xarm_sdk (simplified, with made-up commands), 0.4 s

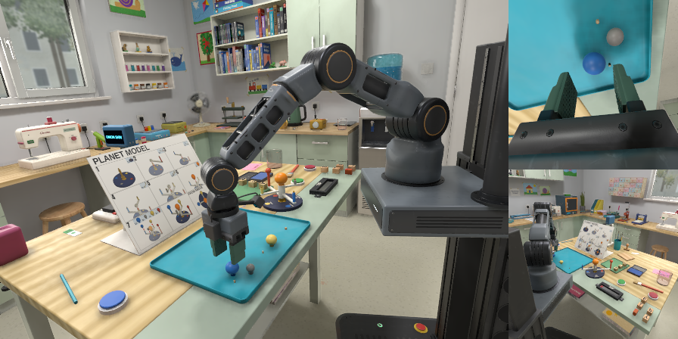R 535 279 67, -1 0 -100, -86 50 1, 49. Base. Camera 349 844 437, 18 -94 -28, -98 -17 -8
arm.set_servo_cartesian([535.4, 278.5, 67.0, 179.7, -0.4, -120.1])
arm.set_gripper_position(441)
base.move(0.0, 0.0, 0.0)

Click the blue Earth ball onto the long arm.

arm.set_servo_cartesian([537.0, 284.9, 59.2, 180.0, 0.0, -120.6])
